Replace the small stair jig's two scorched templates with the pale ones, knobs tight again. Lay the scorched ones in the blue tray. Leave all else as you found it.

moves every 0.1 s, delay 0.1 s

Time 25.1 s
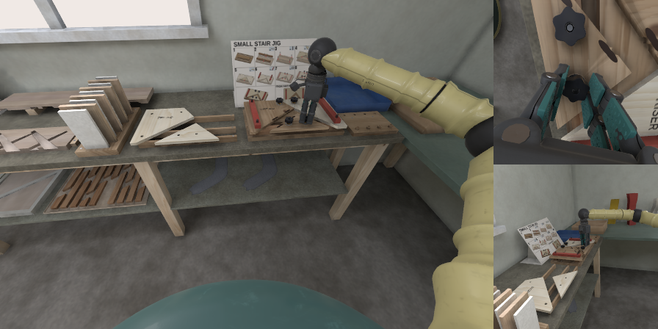C545 R561604420500600500517500599029e640564330 E498545

R499499500499449499500
R499499500500449499500
R499499500499448500500e499504501
R500499499499448499500
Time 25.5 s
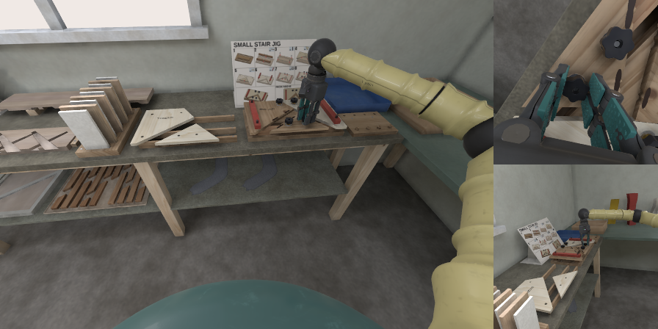C545 R561604420500600501443499582029e640566331 E498545

R499499499500449499500
R499499499500449499500e499501501
R499499500499448499500
R499499500499448499500
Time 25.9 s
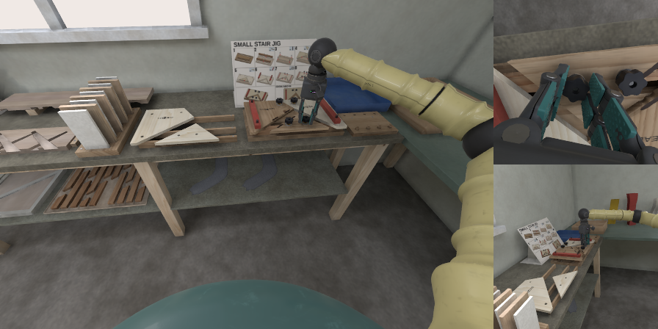C545 R561604420499600500402499519029e640567331 E498545

R499499500500449499500e499503501
R500499499500460500515
R500499499500480500514
R499500500500494499500
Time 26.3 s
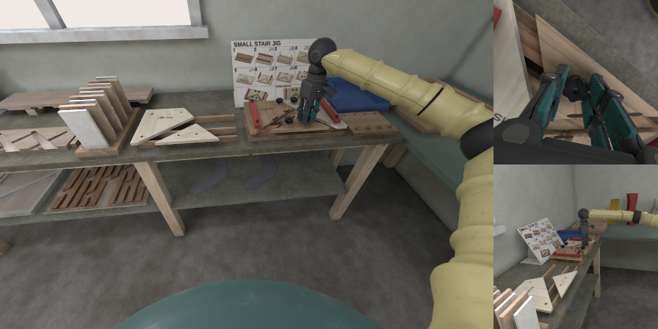C545 R561604420499600500413499450034e640568331 E498545

R499500500
hold
hold
hold
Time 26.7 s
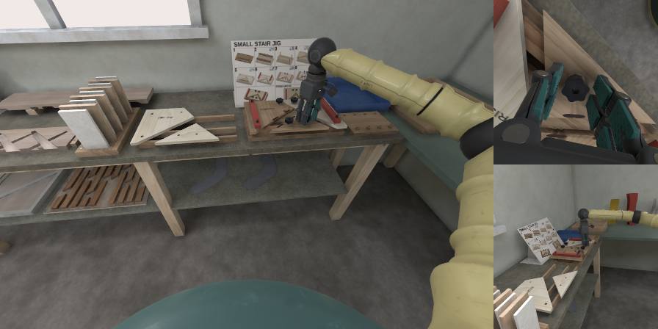C545 R561604420500600500416500446044e640567331 E498545

hold
R499500500500522500500e501487498
R499499500501544500500
R500498499501552500500
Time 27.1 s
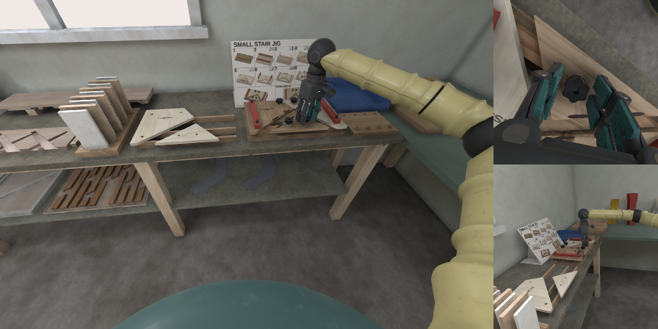C545 R561605420500600500406500466044e640566331 E498545

R500500500500552500500
R500500500500552500500
R499500500500552500500
R499499499500552500500e500498499
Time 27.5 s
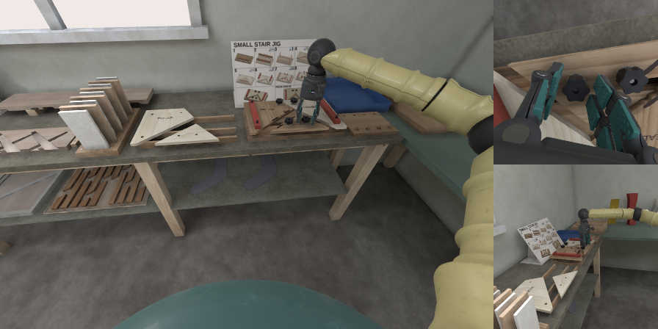C545 R561605420500600500409500542044e640562330 E498545

R500499500500552500500
R500500500500552500500
R499499500501552500500e501498499
R499499499501552500500
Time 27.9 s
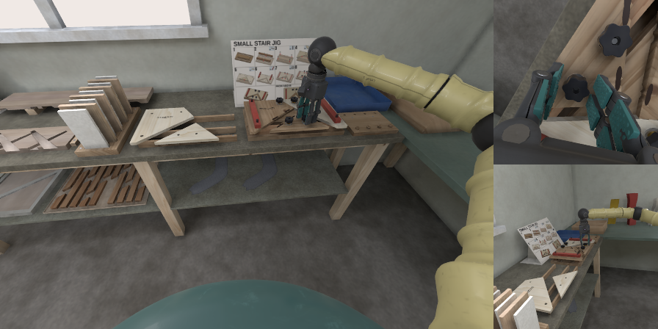C545 R561603420500600500466500594044e640560330 E498545

R500500500500552500500
R500500500500552500500e500499500
R499499500500552500500
R500499500501552500500
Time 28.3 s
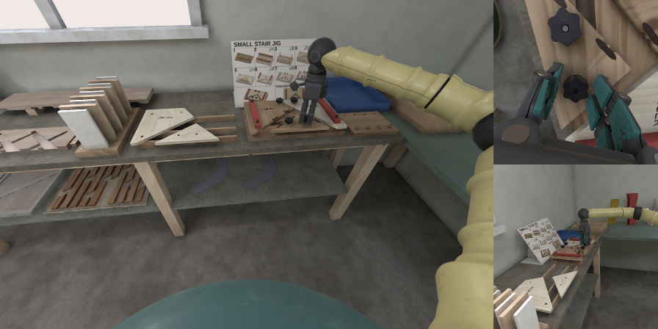C545 R561604420500600500542500591044e640559330 E498545

R500499500501552500500
R499499499500552500500e500497499
R499500499500552500500
R500500500500552500500e500499500
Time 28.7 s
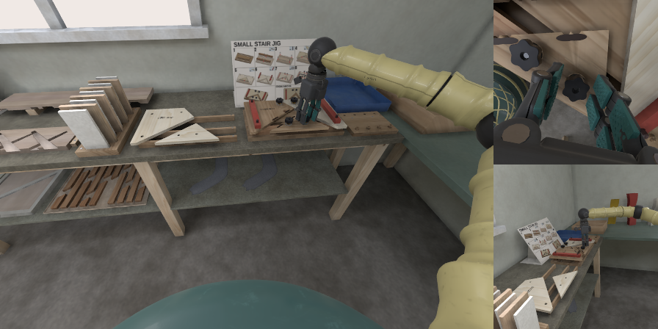C545 R561604420500600500594500534044e640557330 E498545

R500499500500552500500
R499500500500552500500
R499500500501552500500e500496499
R500499500501552500500
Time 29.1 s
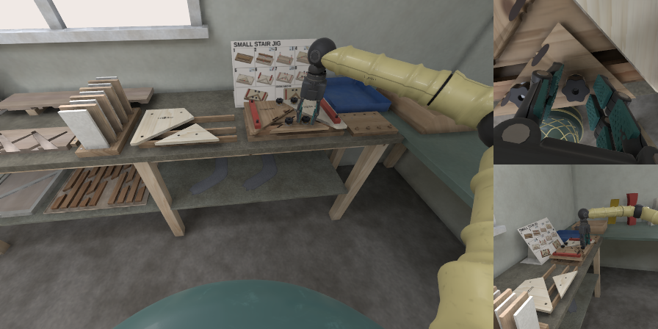C545 R561604420500600500591500458044e640556329 E498545

R500499499500552500500
R499499500500552500500e499496500
R499499500500552500500
R500500500500551500476e500499500
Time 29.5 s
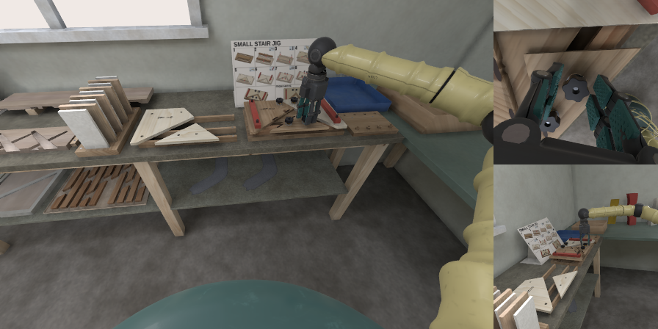C545 R561604420500600500534500406044e640554329 E498545

R500499500500537500500
hold
R499500500500488500500
R499500500500464500500
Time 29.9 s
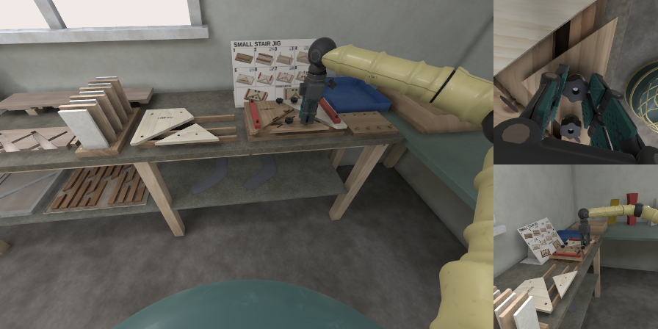C545 R561604420500600500495500400030e640553329 E498545

R499500500500452500500
R499500500500449500500e500505501
R499500500500448500500
R499500499500448500500e500505501
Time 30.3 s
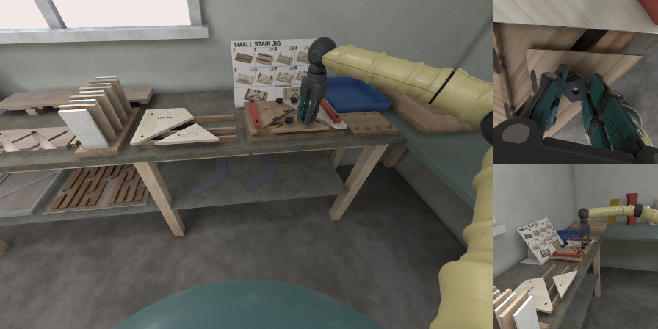C545 R561604420500600500561500421029e640554329 E498545

R499500499500449500500
R500500499500449500500e500507502
R500500499500448500500
R499500499500448500500
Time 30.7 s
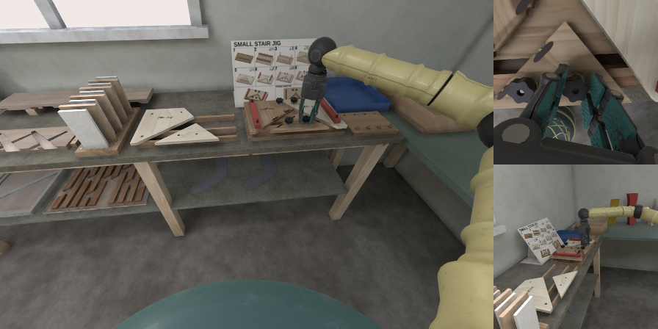C545 R561604420500600500599500486029e640557329 E498545

R499500499499449499500
R499500500499449499500e499504501
R500500500500448500500
R500500499500448500500
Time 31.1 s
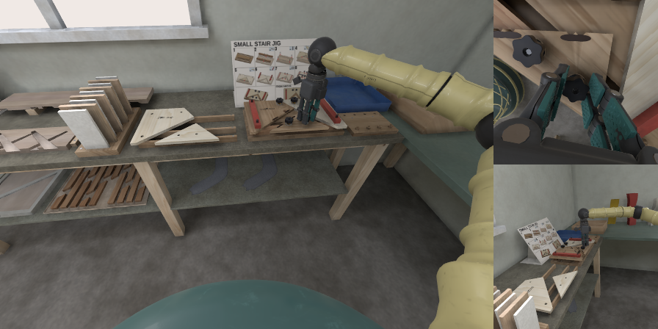C545 R561603420500600500581500559029e640557330 E498545

R500500499500449499500e500505501
R500500500500449500500
R500500500499448500500
R500500500500448499500
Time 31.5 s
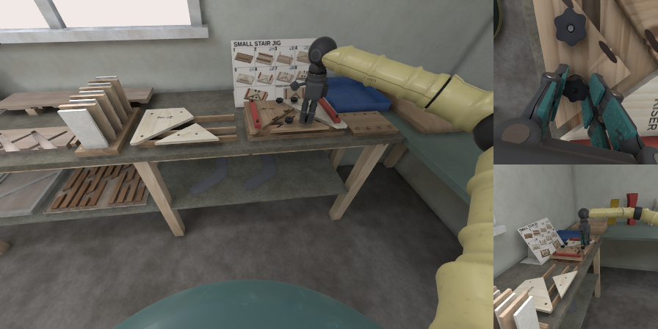C545 R561603420499600500516500599029e640559330 E498545

R499500500500449500500e500505501
R500500500499449499500
R500500500500448499500
R499500500500448500500e500505501
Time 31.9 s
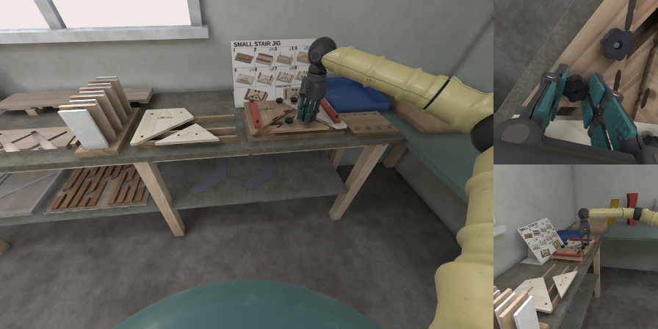C545 R561604420500600500442500582029e640561330 E498545

R499500500500449499500
R499500500500449499500
R499500500500448499500e499503501
R499500500500448499500
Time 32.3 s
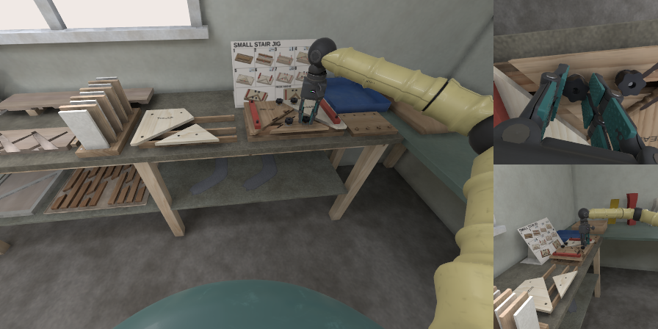C545 R561604420500600500402500518029e640562330 E498545

R499500500500448499500
R499500500500458499514
R499500500500478499500
hold
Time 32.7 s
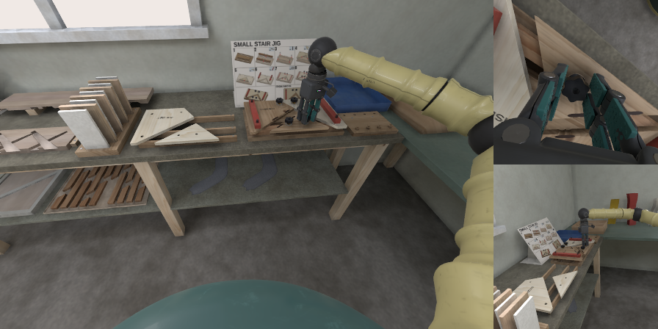C545 R561604420500600500411500453041e640562330 E498545

R500499500500499500500
hold
hold
hold
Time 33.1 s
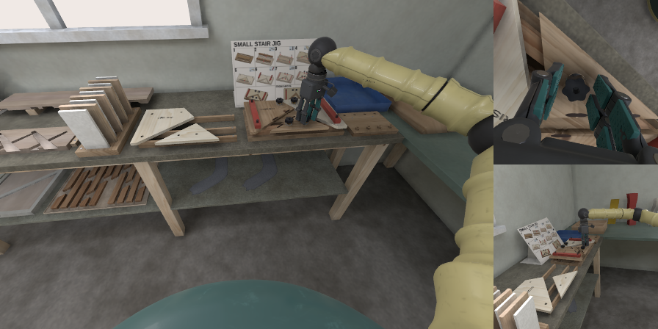C545 R561604420500600500413500451044e640562330 E498545

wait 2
R499500499500522500500e500502500
R499500499500544500500
R500499500500552500500
R500498500500552500500e500498500
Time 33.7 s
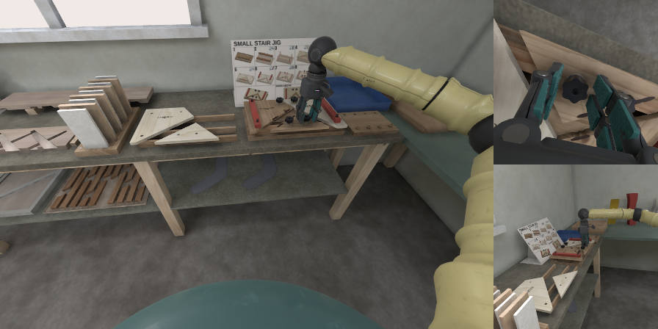C545 R561603420500600500400500491044e640562330 E498545

R499499500501552500500
R499501500500552500500
R500499500500552500500e500499500
R500499500500552500500
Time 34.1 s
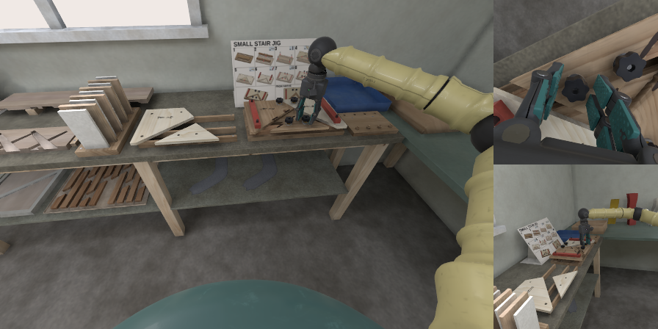C545 R561603420500600500423500564044e640561330 E498545

R500500500500552500500
R499500500500552500500
R499500499500552500500e500499500
R499499499500552500500
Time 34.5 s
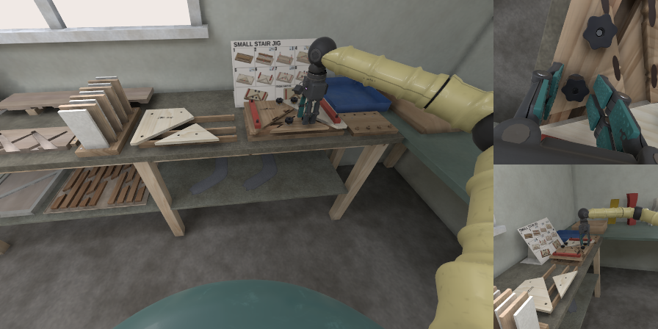C545 R561604420500600500491500600044e640560330 E498545

R500499500500552500500
R499499500501552499500e500496499
R499500499500552499500
R500500500500552500500
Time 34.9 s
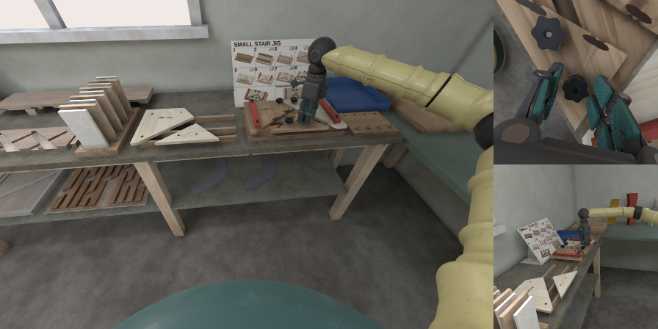C545 R561603420500600500564500577044e640558330 E498545

R500499500501552500500e501498499
R500499499501552500500
R499500500500552500500
R499500500500552500500e499497500
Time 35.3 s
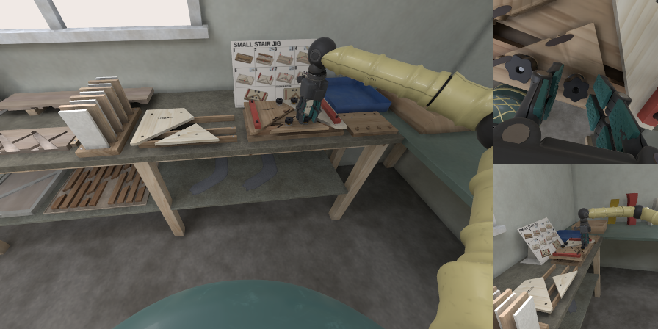C545 R561604420500600500600500509044e640557330 E498545

R499499500501552500500
R500499500501552500500
R500499500500552500500e500496499
R499500500500552500500
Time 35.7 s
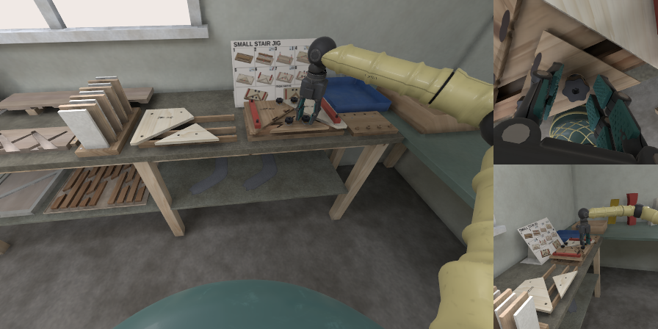C545 R561603420500600500577500436044e640555329 E498545

R500500500500553500500
R500499499500553500500e500496499
R499499499500551500476
R499500500500536500500
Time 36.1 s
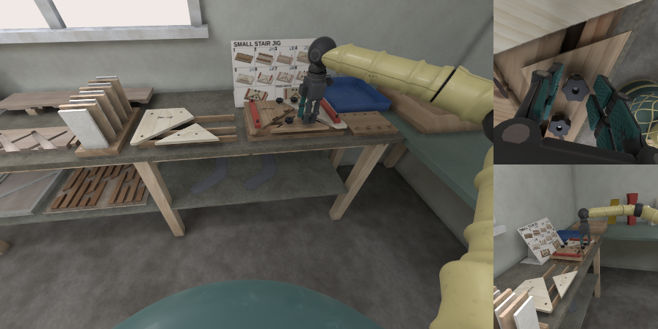C545 R561603420500600500508500400044e640553329 E498545

R500499500501516500500
R500499499500489500500e501503500
R500499500500464500500
R500499500500451500500e501507501
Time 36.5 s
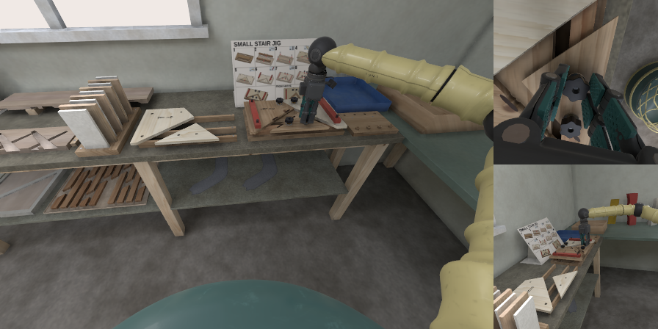C545 R561603420500600500500500400029e640553329 E498545

R500499500500448500500
R500499500500449500500
R499499500500449500500
R499499500500448500500e500506501
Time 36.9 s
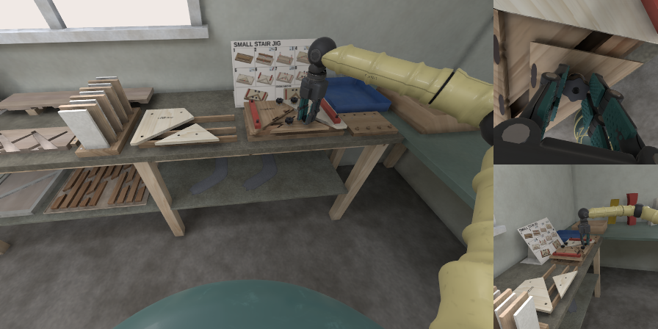C545 R561604420500600500570500428029e640555329 E498545

R499499500500448500500
R499499500500449500500
R499499500500449500500e500504501
R499499500500448500500
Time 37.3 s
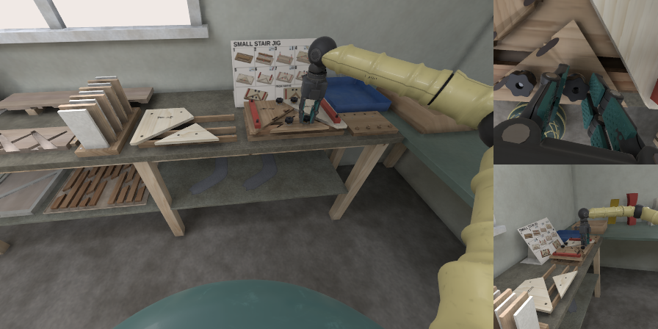C545 R561603420500600500600500498029e640556329 E498545

R499499500499448500500
R499499500500448500500e500505501
R499499500500448500500
R499499500499449500500
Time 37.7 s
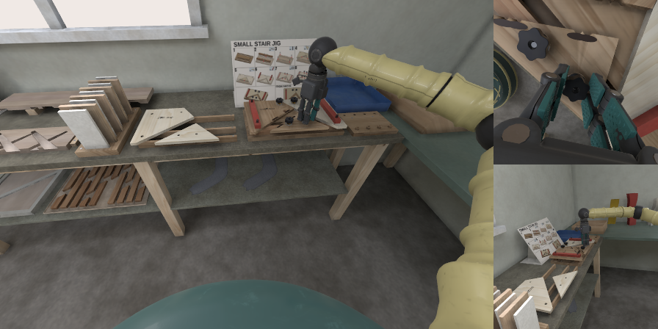C545 R561603420500600500572500569029e640558329 E498545

R498499500500449499500e499503501
R498499500500448499500
R499499500499448500500
R499499499500449500500e500504501
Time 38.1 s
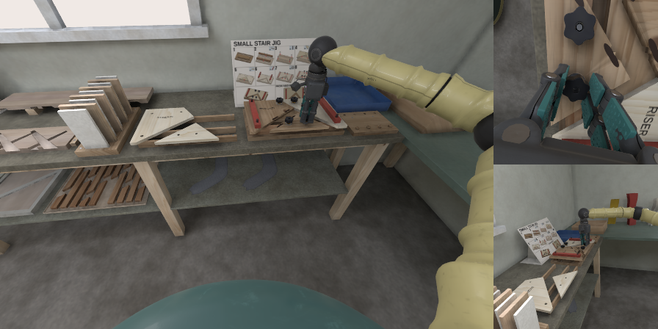C545 R561603420500600500504500600029e640559330 E498545

R499499499500449499500
R499499500499448499500
R499499500499448499500e499503501
R499499499500448499500
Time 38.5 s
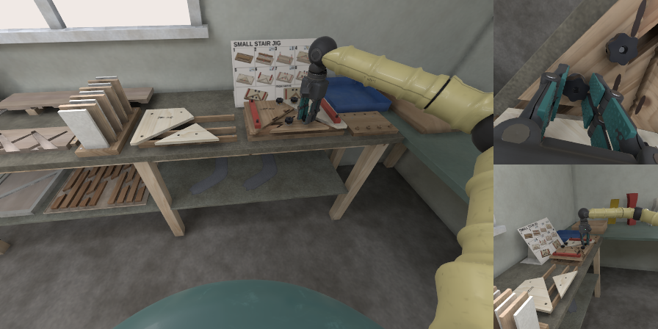C545 R561603420499600500433500574029e640560330 E498545

R499499499500449499500
R499499499499449499500e499503501
R499499499499448499500
R499499499500448499500
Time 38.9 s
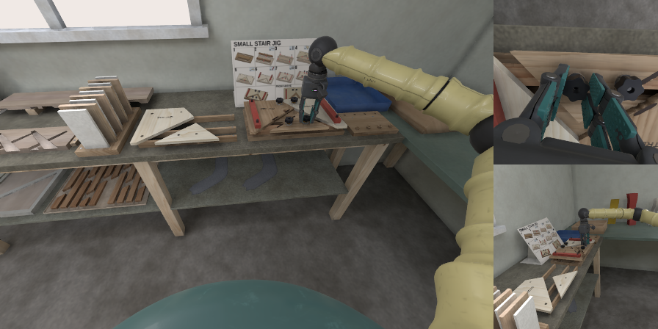C545 R561603420499600500400499506029e640562330 E498545

R499499499500458499515e499502501
R500500499500478499514
hold
R500499500
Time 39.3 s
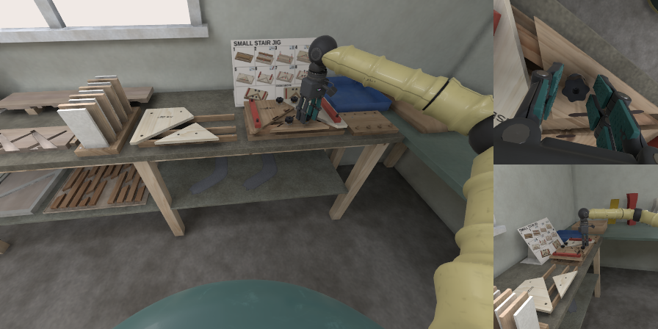C545 R561603420500600500409500458044e640562330 E498545

R499499500500500500500
hold
hold
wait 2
R500500500500522500500
